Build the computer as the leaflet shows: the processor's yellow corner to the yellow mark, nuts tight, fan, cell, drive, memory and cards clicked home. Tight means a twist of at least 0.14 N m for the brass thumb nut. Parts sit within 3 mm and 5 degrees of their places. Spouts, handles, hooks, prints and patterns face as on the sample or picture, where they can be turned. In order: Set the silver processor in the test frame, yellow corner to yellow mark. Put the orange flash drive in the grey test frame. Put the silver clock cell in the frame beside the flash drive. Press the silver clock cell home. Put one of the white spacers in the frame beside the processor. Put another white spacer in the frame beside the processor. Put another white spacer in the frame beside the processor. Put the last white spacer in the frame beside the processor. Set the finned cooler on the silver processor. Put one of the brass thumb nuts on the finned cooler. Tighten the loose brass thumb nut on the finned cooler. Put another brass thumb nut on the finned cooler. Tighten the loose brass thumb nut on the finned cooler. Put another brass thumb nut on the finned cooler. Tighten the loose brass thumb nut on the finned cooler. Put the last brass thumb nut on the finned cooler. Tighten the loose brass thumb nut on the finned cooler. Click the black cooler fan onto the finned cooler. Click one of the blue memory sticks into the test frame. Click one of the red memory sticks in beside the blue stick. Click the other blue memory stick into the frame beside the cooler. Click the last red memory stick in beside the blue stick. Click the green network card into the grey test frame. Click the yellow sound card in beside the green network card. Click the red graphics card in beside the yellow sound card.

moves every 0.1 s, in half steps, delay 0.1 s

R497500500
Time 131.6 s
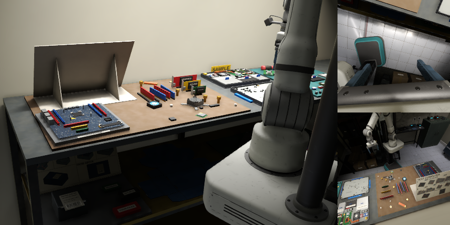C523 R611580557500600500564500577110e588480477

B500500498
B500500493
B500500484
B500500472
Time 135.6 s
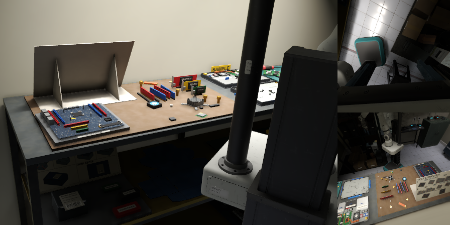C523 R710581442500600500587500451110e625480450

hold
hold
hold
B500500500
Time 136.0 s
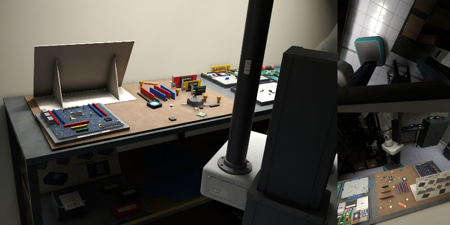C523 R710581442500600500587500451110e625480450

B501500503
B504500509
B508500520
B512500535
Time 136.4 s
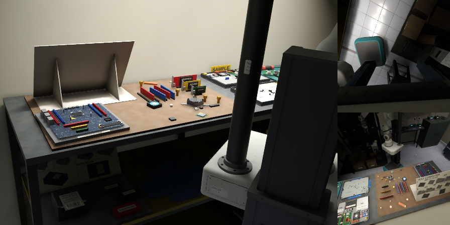C523 R710580443500600500587500451110e626480451

R497500503 B517501550
B521501560
B526501569
B529500579
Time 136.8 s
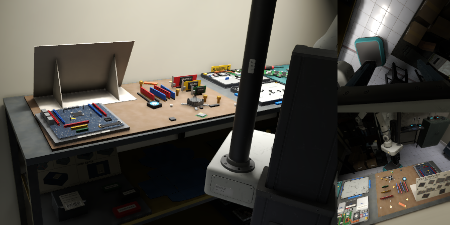C523 R712580462500600500592500461110e627480460

B532500589
R501500504 B531501599
B533504607
B536507610
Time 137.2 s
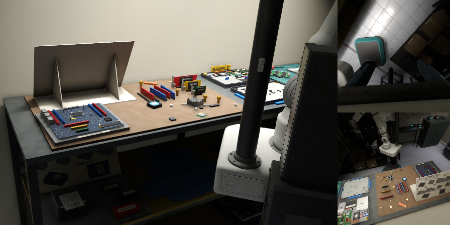C523 R712581496500600501598501479110e629480477

B534503608
R506502494 B534504608
B537510599
B536507592
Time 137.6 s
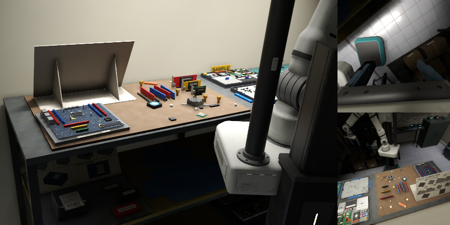C523 R699581542499600500600501507110e625480501

B533503587
B534509580
R489498503 B533510569
B526504556
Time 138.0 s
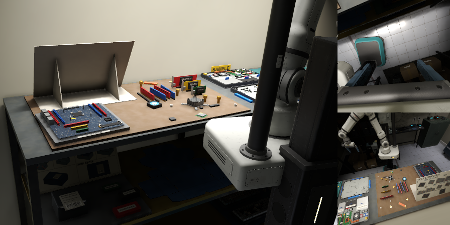C523 R675580580500600500595500531110e614480522

R521504490 B523506549
B521510536
B517509535
B513509531
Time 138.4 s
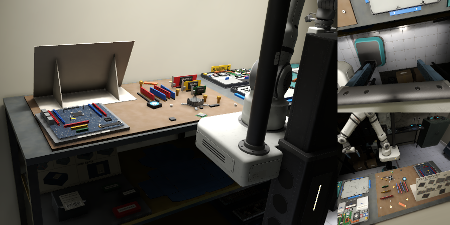C523 R657580601500600500589500546110e606480534

B509510520
R496498499 B504511514
hold
hold
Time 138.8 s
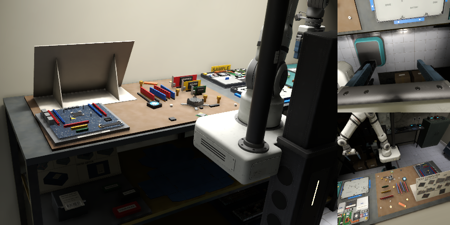C523 R653580607500600500587500549110e603480539

hold
R497500503
hold
hold
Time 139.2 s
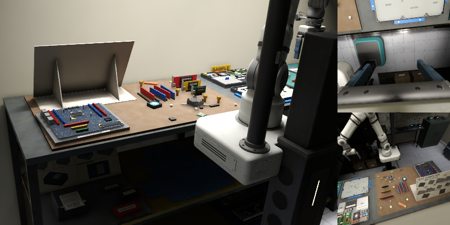C523 R652581607500600500587500550110e602480539

hold
hold
hold
hold
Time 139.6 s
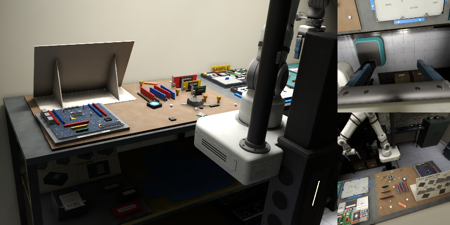C523 R653581607500600500587500550110e602480539

R487498502500494500500 B500500500
R470496505500488500500
R444490509500476500500
R418486512500464500500
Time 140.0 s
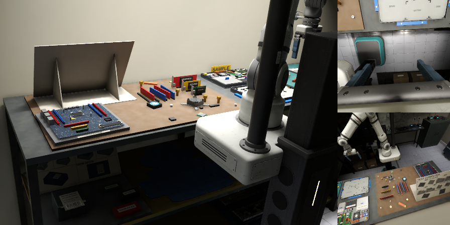C523 R648580607500600500583500555110e601480538

R395484515500454500500
R383482517500450500500
R377480517500448500500
R376480518501446501500
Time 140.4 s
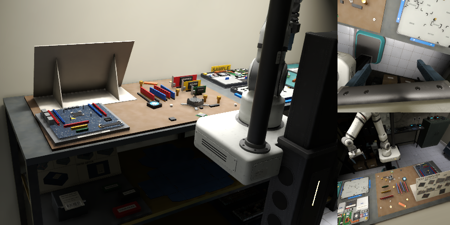C523 R625576611501600500560500580110e594478533

R376480518500446503500
R376480518499446501500
R376480521499446501500
R374480520500446503500
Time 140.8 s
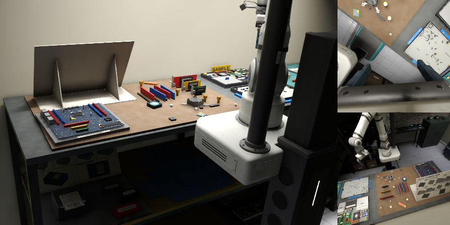C523 R599572615501600500523500597110e588477529

R374480520501446501500
R374480520501446501500
R376482521499446501500
R376480521499444501500
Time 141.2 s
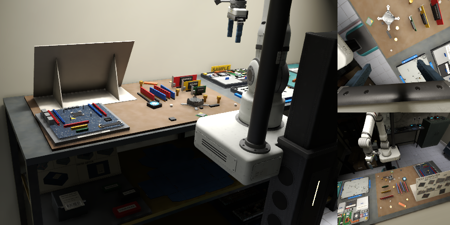C523 R572568619501600500483500599110e585478531

R376480521500444503500
R374480520500446503500
R374480520500446500500
R374480520500446500500
